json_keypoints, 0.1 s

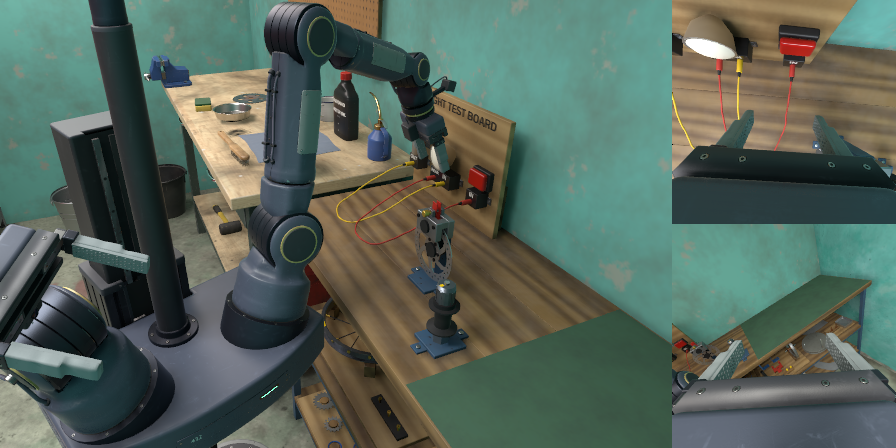R 285 -174 354, 66 69 -29, 64 -72 -26, 110. L 59 635 213, 12 33 -93, 94 -34 0, 80. Base. Camera 711 -287 664, -63 60 -49, 69 73 0
{"right": {"points": [205.3, -256.6, 389.1, 243.6, -126.8, 371.6, 326.4, -221.0, 337.2]}, "left": {"points": [43.7, 594.8, 324.8, 105.4, 618.1, 212.9, 11.7, 651.8, 212.5]}, "base": [0.0, 0.0, 0.000]}

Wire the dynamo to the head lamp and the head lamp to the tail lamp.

{"done": true}
